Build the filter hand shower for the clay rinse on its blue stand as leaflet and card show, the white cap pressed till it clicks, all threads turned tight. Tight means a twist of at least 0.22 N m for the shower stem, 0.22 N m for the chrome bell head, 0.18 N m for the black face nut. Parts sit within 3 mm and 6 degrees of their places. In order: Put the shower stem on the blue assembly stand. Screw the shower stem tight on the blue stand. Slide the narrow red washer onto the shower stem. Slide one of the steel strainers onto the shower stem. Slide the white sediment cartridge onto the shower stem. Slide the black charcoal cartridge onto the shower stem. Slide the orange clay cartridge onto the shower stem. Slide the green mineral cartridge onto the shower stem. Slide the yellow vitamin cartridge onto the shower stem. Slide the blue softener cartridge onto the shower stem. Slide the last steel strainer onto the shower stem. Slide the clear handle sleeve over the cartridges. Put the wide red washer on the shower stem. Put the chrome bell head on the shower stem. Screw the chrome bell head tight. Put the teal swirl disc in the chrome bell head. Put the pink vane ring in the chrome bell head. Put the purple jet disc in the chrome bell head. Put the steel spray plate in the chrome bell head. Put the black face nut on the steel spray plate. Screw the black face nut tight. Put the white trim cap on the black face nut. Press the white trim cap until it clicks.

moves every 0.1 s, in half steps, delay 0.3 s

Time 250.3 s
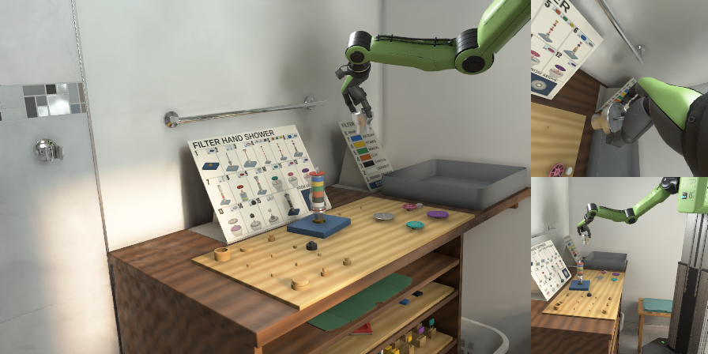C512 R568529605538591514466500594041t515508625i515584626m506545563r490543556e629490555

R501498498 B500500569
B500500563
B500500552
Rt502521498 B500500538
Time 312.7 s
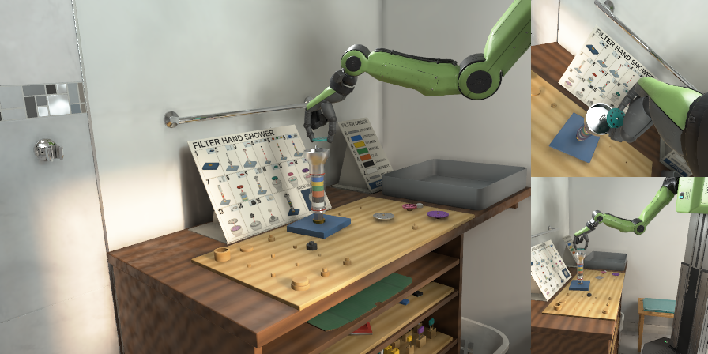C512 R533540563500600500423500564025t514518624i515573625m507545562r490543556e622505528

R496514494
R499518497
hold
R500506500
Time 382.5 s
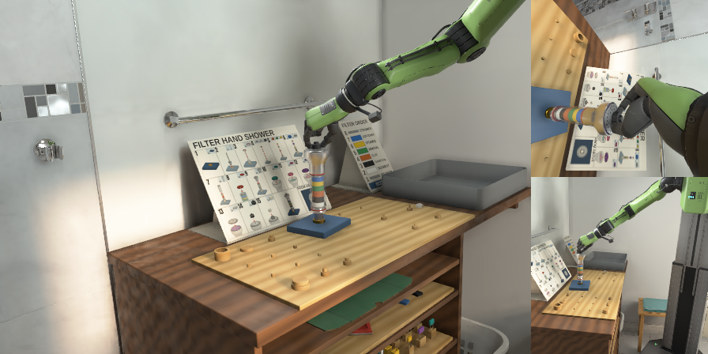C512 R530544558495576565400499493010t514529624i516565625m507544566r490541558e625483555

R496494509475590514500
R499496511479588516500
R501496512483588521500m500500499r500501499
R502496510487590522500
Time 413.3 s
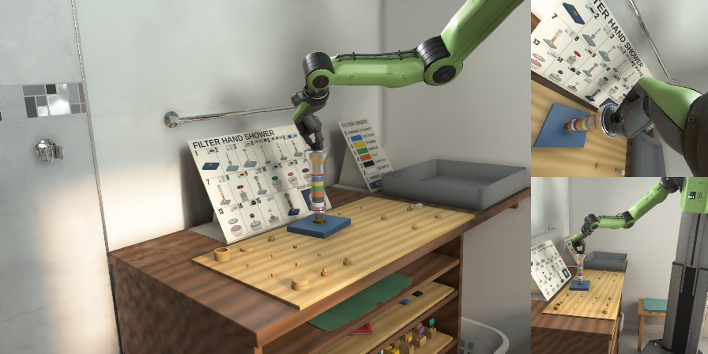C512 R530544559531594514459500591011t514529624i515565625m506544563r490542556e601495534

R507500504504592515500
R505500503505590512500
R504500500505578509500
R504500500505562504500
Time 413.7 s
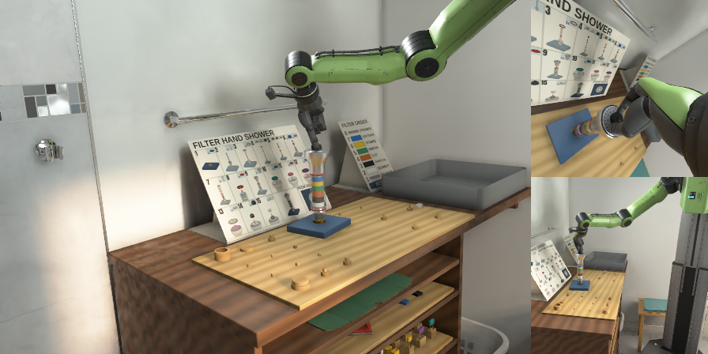C512 R530544559520598495522500598011t515529624i515565625m506545563r490543556e590492528

R504500500503536504500
R503500499
R503500499502502501500
hold
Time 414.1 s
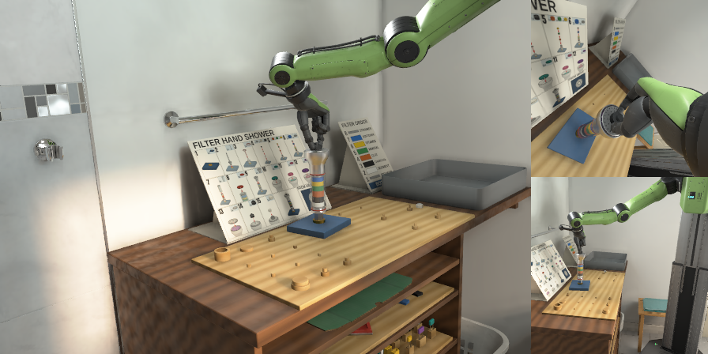C512 R530544559511599490567500574010t515529624i515565625m506545563r490543555e579484523

Rt501513496i502487496
Rt500504499i501495499
R500502500500498500500t500499500i500501500
R500502500500490500500t500498500i500502500
R500502500498476499500t500497500i500503500
R499502502497450496500t500495500i500504500
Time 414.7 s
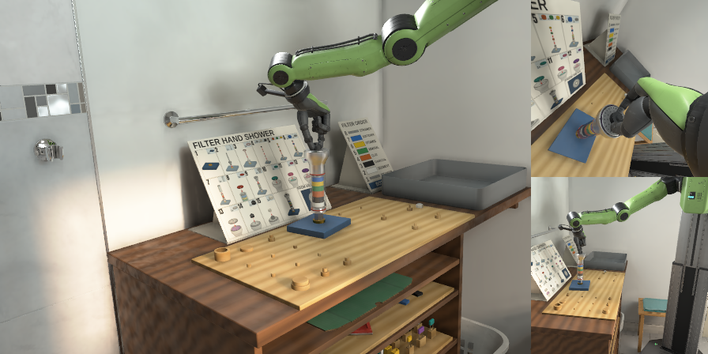C512 R530543559510599490569500573011t515529624i515565625m506545563r490543555e577482523

R499502502496424494500t500495500i500505500m500499505r500498504
R497502501496410489500m500498507r500499505
R497502501496406485500t499497500i500503500m500498508r500500507
R496502498500406482500i500502500m500500506r500499506
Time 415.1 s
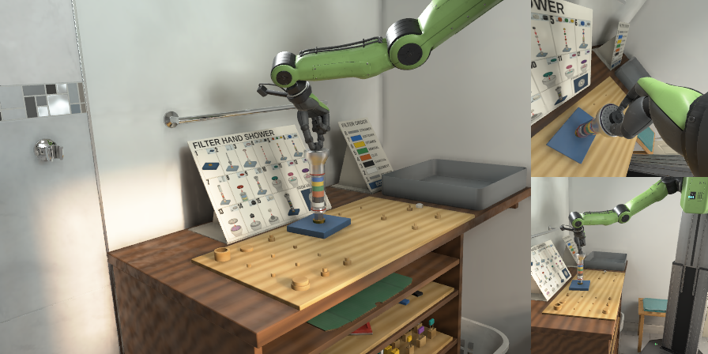C512 R530543559514599491554500584016t515526624i515569625m506545563r490543555e582486524

R495504496503408481500m500501504r500499505
R496504494506408478500m500501503r500498503
R496504494511410478500i500498500r500499502
R499504493515410478500t501505499i501495499
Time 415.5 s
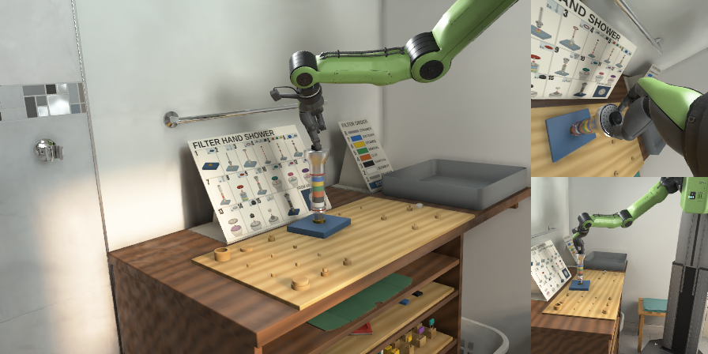C512 R530543559526596502492500600021t515522624i515573625m506542571r490542562e594494531

R500504491519410480500t501508499i501492499m500500498r500500498
R503504490523410485500m500500497r500500497
R504504491524412487500t500507499i500494499m500500497
R508504493526412493500t500494501i499504501m500500502r500500502
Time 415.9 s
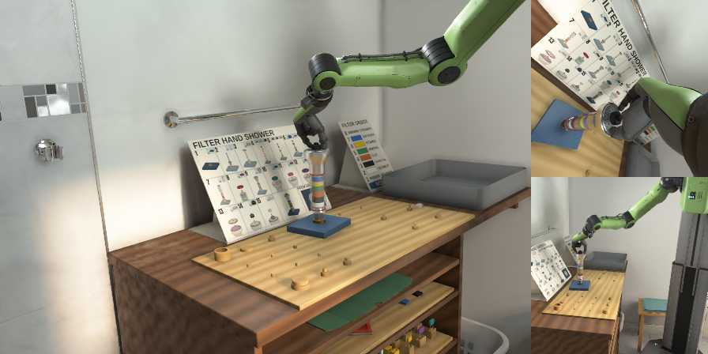C512 R530544559532592525439500579022t515521624i515574625m506543574r490540566e606496537

R507504495524412496500t499493501i499505501m500500502
R510506498518414500500t499492501
R509504500508420502500t500497500i500501500m500500501
R510500503496428500500t501500500
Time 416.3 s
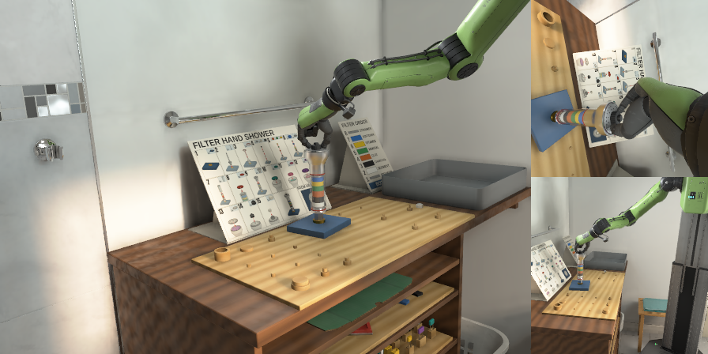C512 R530544558511580559402500518013t516528624i515567625m507543571r490540563e619492547

R507500504487438496500t500501500
R505500504483454489500t500501500
R503498504483468489500
R501498503490482493500
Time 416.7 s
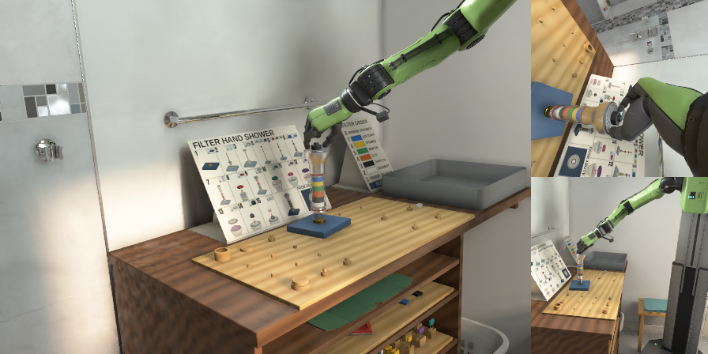C512 R531544558474575561408500461021t515521624i515572625m507543574r490540566e626472562

hold
Rt500501500
hold
Rt500505500i500496500
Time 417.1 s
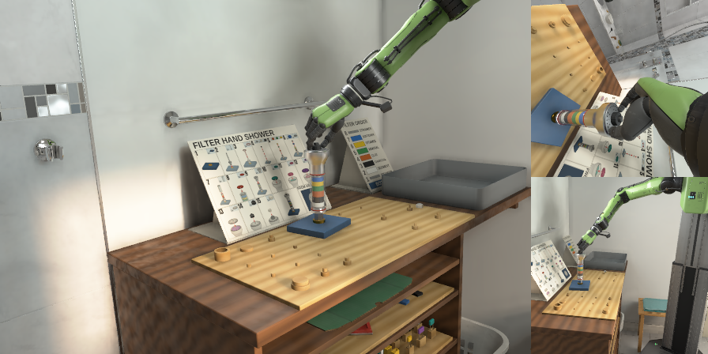C512 R531544558465582546421500439021t515521625i515571625m507543574r490540566e620456566

Rt500501500i500495500
hold
Ri500495500
Ri501495500
Ri501494500
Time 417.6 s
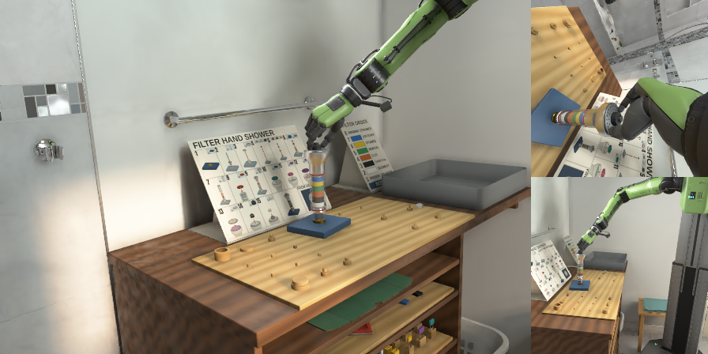C512 R531544558465582545421500438020t515522625i515571625m507543574r490540566e620456566

Ri501494500
Rt501508498i501493498
Rt502520495i503482494m500500498r500500498
Rt503529491i505472488m500500497r500500497
Rt502528490i505471487m500500497
R502502501502504501500t502528490i505471487m500500497r500500497
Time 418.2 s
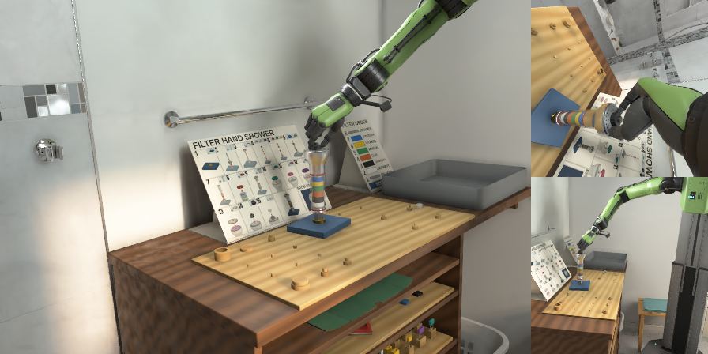C512 R531544558465582545421500438016t515523624i515565626m507543574r490540566e620456566

R502502501505512503500t502528490i505470487m500500497r500500497
R500504500512528508500m500500497
R498504499517544511500m500500497r500500497
R496502498514556507500
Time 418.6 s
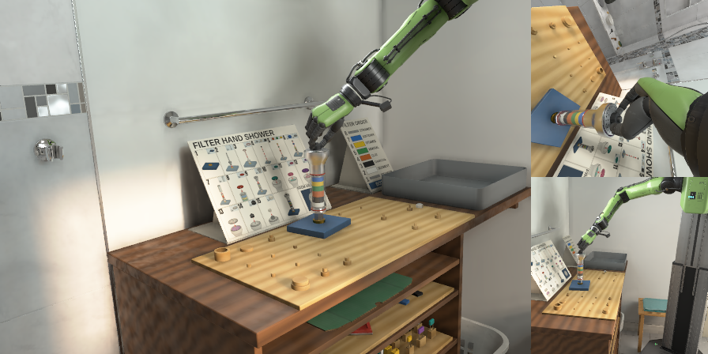C512 R531544558465582546421500439010t516528623i517563625m507543571r490540563e620456566

R493502501508566502500m500500497r500501497
R489502504496576498500
R490498506486584497500t504527490i506470486m500500497r500501498
R492498507478586500500
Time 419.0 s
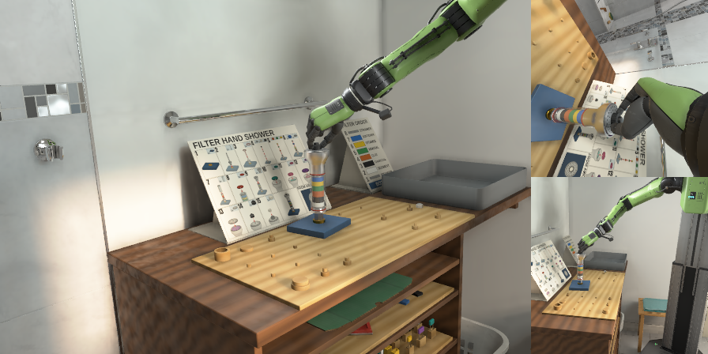C512 R531544558472576559409499458010t515528624i515563625m507543567r490540560e626473561

R495498511476588504500
R498498513474588507500t505528489m500501499r500501499
R500498513477588511500
R505498513479590516500
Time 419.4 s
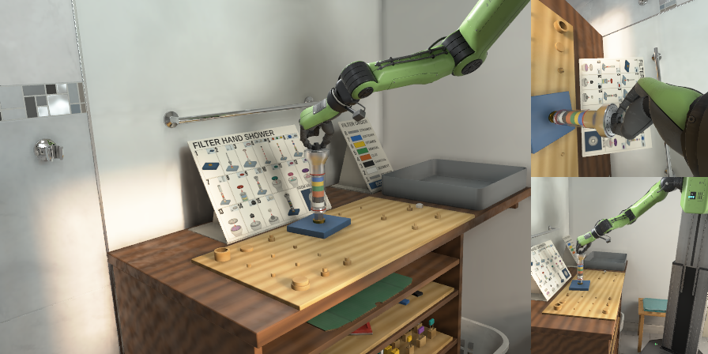C512 R530544558510581558402499518010t514528624i515562625m507543564r490541557e619492547

R507498512482588518500t506529489i505472488m500501499r500501500
R507500508488576516500
R511500505492560512500
R512502503497536505500
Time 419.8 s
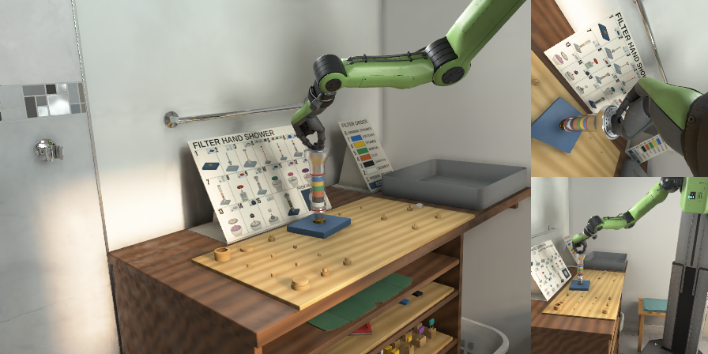C512 R529544558529590533425500566010t513527624i515562625m507544563r490542556e606496537

R513502502
Rt507528489i503474488
hold
Rt501524490
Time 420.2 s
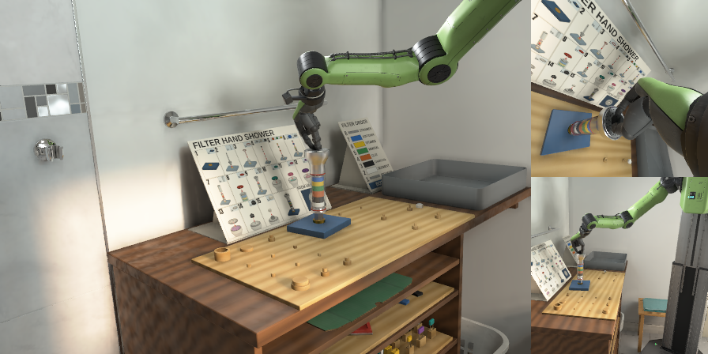C512 R528543559529595511466500594009t513529624i518560625m507545562r490543556e598495533

hold
hold
Rt500518494i503481492
Rt500506498i501493498
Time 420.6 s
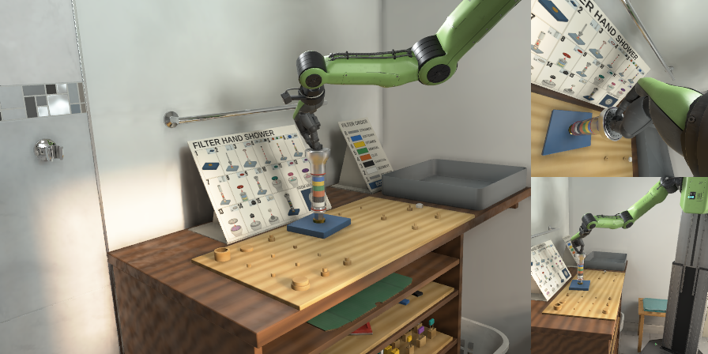C512 R528543558529595510467500594005t519532623i516559624m507545562r490543556e598495533

Rt500499500i500501500
Rt500498500i499502500
Rt499497500i499502500
Rt499496500i499501499
Rt497492501i499507500m500499505r500498504
Rt496491501i499508500m500498507r500497506
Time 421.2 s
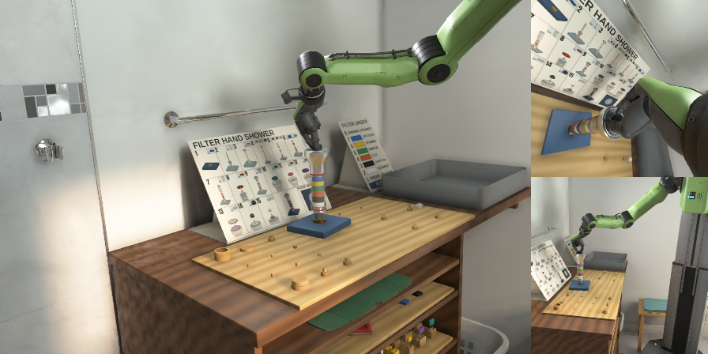C512 R529543559529595510467500594009t520530623i517563625m507545562r490543556e598495533

R501502498t495491501i499508500m499499508r500497507
R498502499500500500500t496492501i500503500m499500506r500499506
Rt498497501m499500505
Rt500502500m500500502
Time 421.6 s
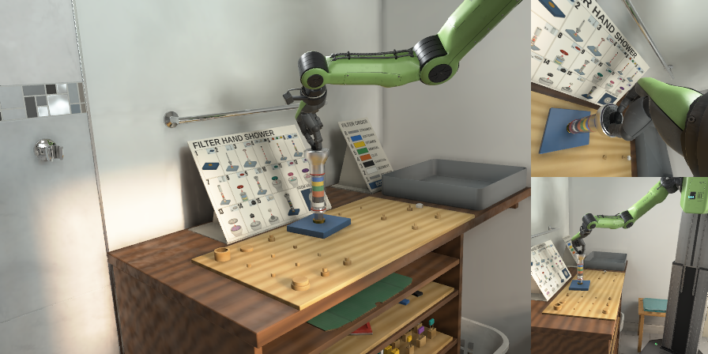C512 R530544559530595510467500595016t518526623i516568625m507544565r490542558e598495533

Rt501504500i500499501m500500502r500500501
Rt501504500
hold
Rm500500501
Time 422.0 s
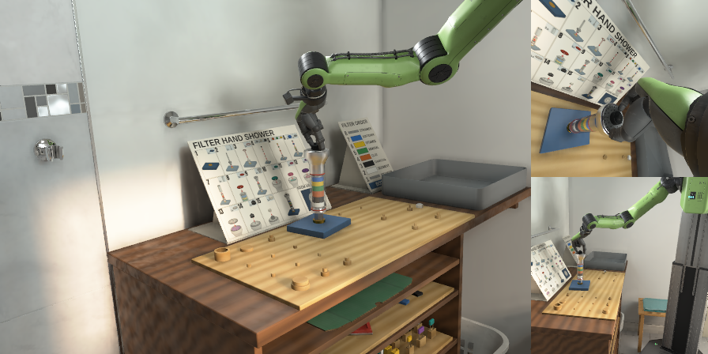C512 R530544559530595510468500595024t514519624i515573625m506543573r490540565e598495533

R500502500i500497500
R500502500502488496500t500502500
R498504499501478494500
R498504499502472492500i500498499
R499504497504472493500
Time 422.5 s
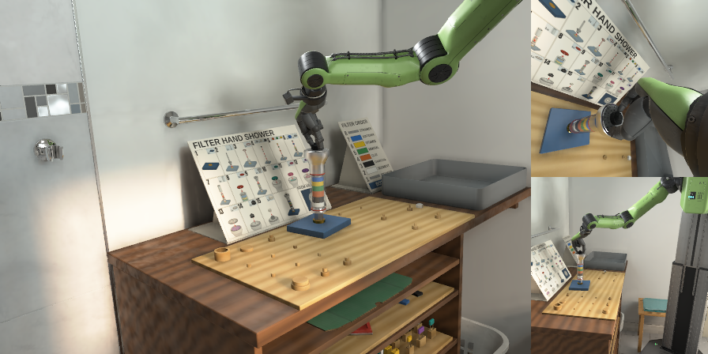C512 R530543559530595510467500595021t515522625i515572626m506543574r490540566e598495533

R499502497502482496500i501498499
Rt501500500i501500500
R500502500500498500500i500501501
R500502500
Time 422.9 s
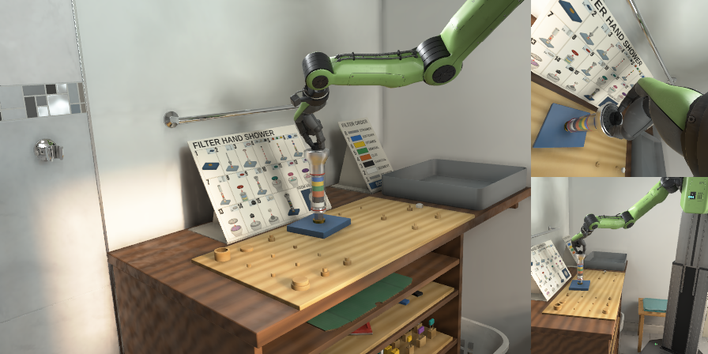C512 R530544559532593518451500587018t515523625i515570625m506543574r490540566e601495534

Rt501505500i499498500
Ri500495500
Rt500505500i500494500
Rt500505500
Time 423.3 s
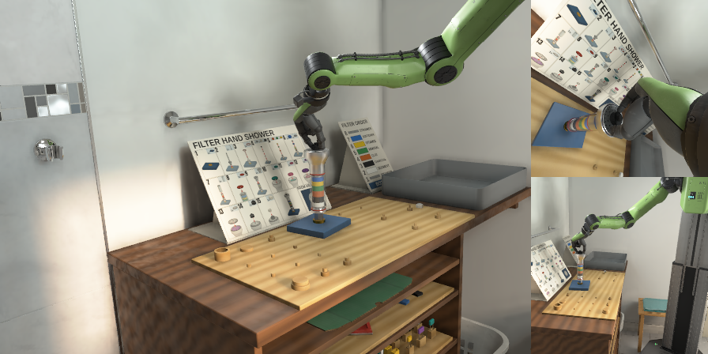C512 R530544559532593519449500586018t515524624i515569625m506543574r490540566e602495535

Rt500501500i500498500
Rt501510497i501489497m500500499r500500499
Rt502519494i503480493m500500497r500500497
Rt503526490i505473489
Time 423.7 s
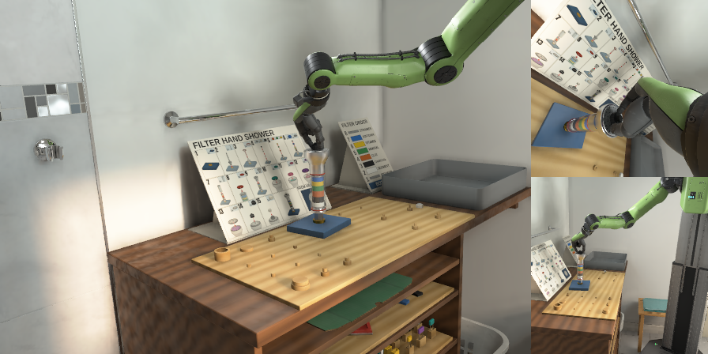C512 R530543559531593519448500586013t515527625i515567626m506543574r490540566e602495535

Ri505475490m500500497r500500497
R500502500499506502500t502525491i504475490m500500497r500500497
R500504500498514504500t501525491m500500497
R499504502495532506500m500500497r500500497
R501502503495546511500
R503500504495546511500t504526491i504476491m500500497r500501497
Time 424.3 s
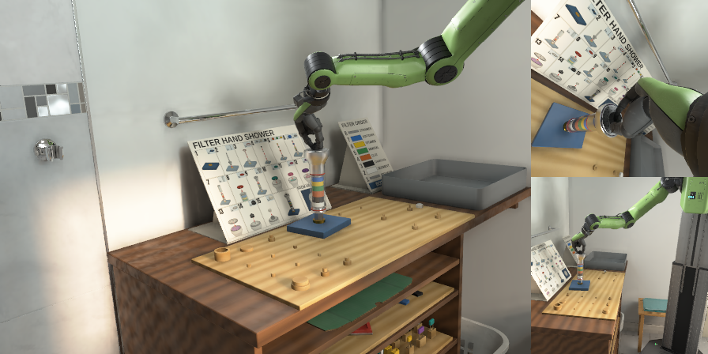C512 R530543559531593519450499587010t516529624i518564625m506543570r490540562e602495535

R504500502496538507500
R502500501498524504500t508526491m500500497
R503502499r500501499
hold
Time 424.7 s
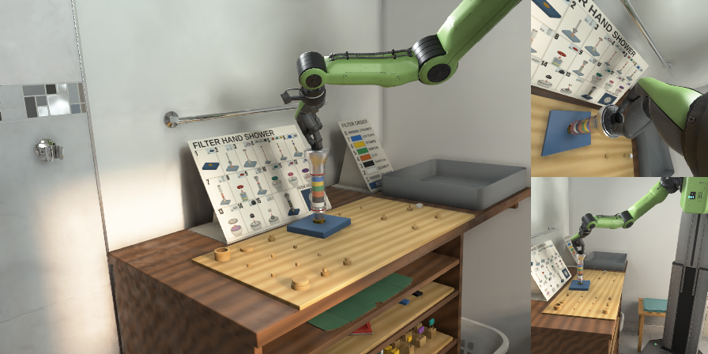C512 R529544559528596508474500597009t511529624i515564625m506543567r490540559e597494532

Rt510527491m500501498r500501499
R503502499500502500500t510529489i504475490r500501499
R503500499499510502500t511531487i505473489
R503500499498520504500t511532487m500501500
